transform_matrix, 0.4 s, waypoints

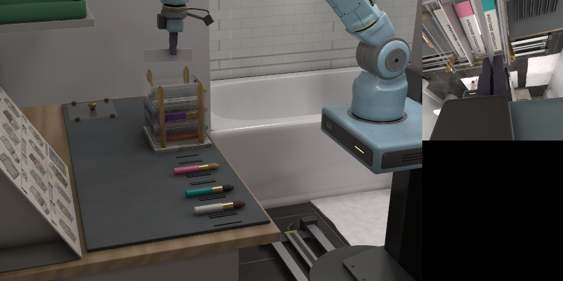R 624 -122 248, 7 0 -100, -1 -100 0, 2. Base. Camera 967 1447 665, -25 -89 -39, -96 28 -1
matrix: 0.997 -0.007 0.071 0.624 -0.007 -1.000 0.000 -0.122 0.071 -0.001 -0.997 0.248; gripper: 0.002
base: 0.000 0.000 0.000

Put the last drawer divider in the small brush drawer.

matrix: 0.997 -0.008 0.075 0.624 -0.009 -1.000 0.006 -0.098 0.075 -0.007 -0.997 0.219; gripper: 0.000
